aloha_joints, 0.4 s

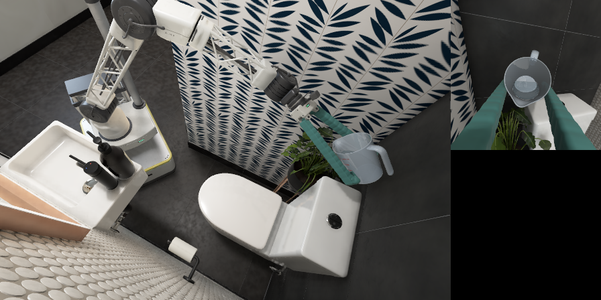R joints -48 32 84 -106 31 -61, 1045 781 519, 93 28 -24, 28 -96 -3, 114. Torso joints 94. Camera 1047 177 1170, -38 28 -88, 50 87 6
[-0.834, 0.559, 1.461, -1.857, 0.546, -1.064, 0.60, 0.094]

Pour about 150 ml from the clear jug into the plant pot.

[-0.839, 0.576, 1.523, -2.115, 0.647, -0.802, 0.56, 0.094]
